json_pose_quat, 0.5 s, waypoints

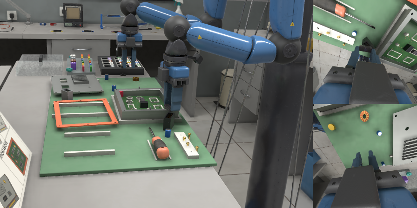R 420 -242 968, 0 0 -100, 100 0 0, 24. L 350 188 953, 0 0 -100, 23 -97 0, 35. Base. Camera 637 1238 1342, -21 -92 -34, -98 21 5
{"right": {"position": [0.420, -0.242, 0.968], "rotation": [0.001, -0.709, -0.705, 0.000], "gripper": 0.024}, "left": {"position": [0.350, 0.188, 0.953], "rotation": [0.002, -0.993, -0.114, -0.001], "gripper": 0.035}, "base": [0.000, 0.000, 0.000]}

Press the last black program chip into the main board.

{"left": {"position": [0.422, 0.049, 0.951], "rotation": [0.001, -1.000, -0.021, 0.001], "gripper": 0.001}}
